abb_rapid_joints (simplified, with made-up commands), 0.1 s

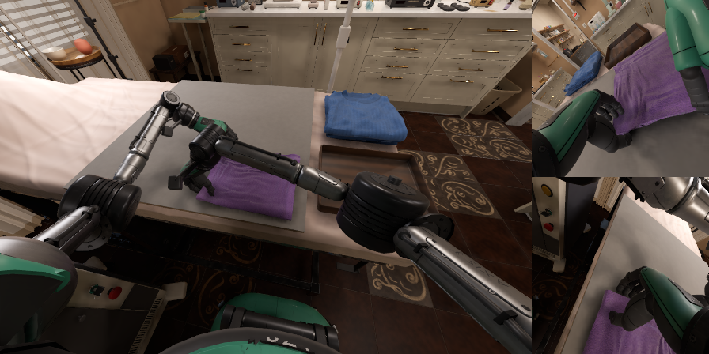R joints 73 -14 -79 65 59 -64 0, 420 269 800, -3 -12 -99, 26 96 -13, 40, tips 15 19 124, 21 74 125, 4 74 125, -13 75 122, -27 77 110. L joints 56 28 -17 54 78 -92 -82, 598 257 803, 2 -17 -99, -16 97 -17, 39, tips 15 -20 125, 21 -74 125, 4 -75 125, -13 -75 122, -27 -77 109. Torso joints 207. Base. Head 10 42. Camera 153 14 1249, 61 13 -78, 17 -98 -3
T_ROB_R: MoveAbsJ [72.9,-13.9,-79.3,64.9,59.1,-63.8,0.3], v10, fine, tool0;
T_ROB_R: g_MoveTo 40.0;
T_ROB_R: Set_thumb [14.6,18.9,124.0];
T_ROB_R: Set_index [21.0,73.7,124.9];
T_ROB_R: Set_middle [3.8,74.2,125.1];
T_ROB_R: Set_ring [-12.7,75.2,121.7];
T_ROB_R: Set_little [-27.1,76.9,109.7];
T_ROB_L: MoveAbsJ [56.0,28.4,-16.5,53.5,78.4,-91.8,-81.7], v10, fine, tool0;
T_ROB_L: g_MoveTo 39.5;
T_ROB_L: Set_thumb [15.2,-20.0,124.6];
T_ROB_L: Set_index [21.2,-74.3,125.3];
T_ROB_L: Set_middle [3.9,-74.7,124.9];
T_ROB_L: Set_ring [-12.6,-75.1,121.9];
T_ROB_L: Set_little [-27.4,-76.7,109.1];
Set_torso [207.0];
Set_base [0.0,0.0,0.0];
Set_head [10.0,42.0];

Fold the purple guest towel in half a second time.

T_ROB_R: MoveAbsJ [73.3,-14.1,-80.2,64.2,59.9,-63.3,0.2], v40, fine, tool0;
T_ROB_R: g_MoveTo 40.3;
T_ROB_R: Set_thumb [15.6,18.9,125.0];
T_ROB_R: Set_index [20.2,74.1,126.0];
T_ROB_R: Set_middle [3.9,73.8,125.1];
T_ROB_R: Set_little [-27.0,77.0,109.7];
T_ROB_L: MoveAbsJ [56.1,28.1,-16.6,52.4,78.4,-91.5,-82.5], v50, fine, tool0;
T_ROB_L: g_MoveTo 41.3;
T_ROB_L: Set_thumb [14.9,-18.8,125.0];
T_ROB_L: Set_index [21.1,-73.8,125.2];
T_ROB_L: Set_middle [3.9,-74.8,124.9];
T_ROB_L: Set_ring [-12.6,-75.2,121.9];
T_ROB_L: Set_little [-27.4,-76.5,109.0];
Set_base [0.1,0.0,0.0];
